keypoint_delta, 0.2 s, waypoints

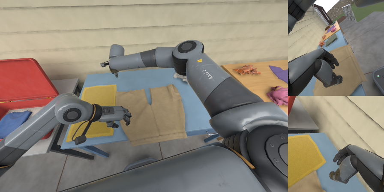R -212 451 567, 0 100 -1, -53 1 85, 32, tips 17 22 123, 26 71 124, 6 71 124, -15 71 121. L -108 443 181, 8 100 3, -92 9 -37, 32, tips 17 -22 123, 26 -71 125, 6 -71 124, -15 -71 121. Base. Head -14 52. Camera 1486, 0 78 62, 100 0 0

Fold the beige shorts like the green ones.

R500540501501499498501500498t500500500i500500500m500500500r500500500 L500540500495500498504499502t500500499i500500500r500500500 B500500500 E499500
